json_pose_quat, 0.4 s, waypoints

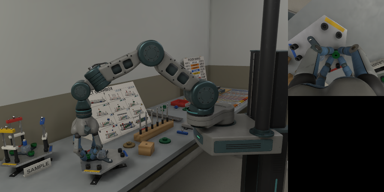R 638 191 83, 0 0 -100, 90 -43 0, 25, tips 0 -22 157, 21 0 158, 0 22 157, -22 0 158. Base. Camera 401 1010 492, 1 -98 -22, -100 0 -4
{"arm": {"position": [0.638, 0.191, 0.083], "rotation": [0.000, 0.846, 0.534, 0.001], "gripper": 0.025, "thumb": [0.000, -0.022, 0.157], "index": [0.021, 0.000, 0.158], "middle": [0.000, 0.022, 0.157], "ring": [-0.022, 0.000, 0.158]}, "base": [0.000, 0.000, 0.000]}

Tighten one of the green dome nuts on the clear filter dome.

{"arm": {"position": [0.638, 0.191, 0.089], "thumb": [0.000, -0.021, 0.157], "index": [0.022, 0.000, 0.157], "ring": [-0.023, 0.000, 0.158]}}
